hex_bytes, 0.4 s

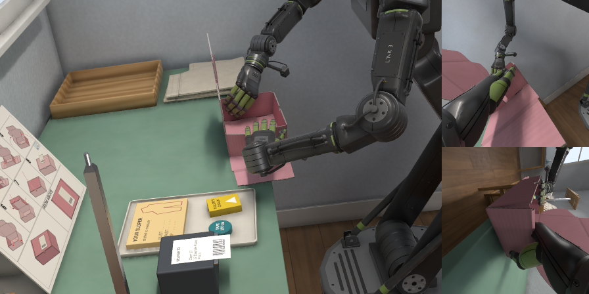R -66 788 1755, -69 72 -9, 13 0 -99, 3, tips 16 40 123, 21 58 124, 4 57 125, -12 57 121, -28 57 109. L 18 814 1485, 2 85 53, -10 53 -85, 30, tips 55 -104 74, 27 -146 95, 4 -153 102, -17 -145 98, -40 -123 86. Base. Camera 1598, -6 46 89, 99 14 0

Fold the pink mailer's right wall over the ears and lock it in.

81F80481D800800800FFF8008008008008008008008008008008008008008008007DE8138027E7818818B3B8008008007FF80F802800800800800800800800800800800800800
